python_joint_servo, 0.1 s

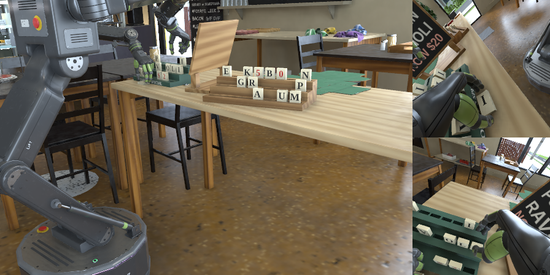R joints 101 24 -112 92 -124 51 -72, 601 -32 936, 10 37 -92, 97 -26 0, 31, tips 15 24 124, 24 70 125, 6 70 125, -10 40 66, -22 39 60. L joints 72 33 -87 67 114 -65 -75, 521 132 806, 0 2 -100, 15 99 2, 63, tips 15 -8 125, 23 -86 126, 7 -86 125, -10 -40 66, -21 -39 59. Torso joints 393. Base. Camera -754 -1311 1127, 73 61 -32, 63 -78 -4
right.servo_j([1.757, 0.427, -1.960, 1.603, -2.160, 0.896, -1.256])
right.gripper.move(0.031)
right.move_thumb(0.015, 0.024, 0.124)
right.move_index(0.024, 0.070, 0.125)
right.move_middle(0.006, 0.070, 0.125)
right.move_ring(-0.010, 0.040, 0.066)
right.move_little(-0.022, 0.039, 0.060)
left.servo_j([1.262, 0.582, -1.517, 1.177, 1.994, -1.140, -1.311])
left.gripper.move(0.063)
left.move_thumb(0.015, -0.008, 0.125)
left.move_index(0.023, -0.086, 0.126)
left.move_middle(0.007, -0.086, 0.125)
left.move_ring(-0.010, -0.040, 0.066)
left.move_little(-0.021, -0.039, 0.059)
torso.move(0.393)
base.move(0.000, 0.000, 0.000)

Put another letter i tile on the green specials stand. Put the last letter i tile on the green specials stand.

right.servo_j([1.757, 0.427, -1.959, 1.604, -2.159, 0.897, -1.256])
right.move_thumb(0.015, 0.023, 0.124)
right.move_little(-0.021, 0.040, 0.059)
left.servo_j([1.271, 0.577, -1.551, 1.169, 2.018, -1.119, -1.326])
left.gripper.move(0.064)
left.move_index(0.023, -0.087, 0.126)
left.move_little(-0.020, -0.039, 0.059)
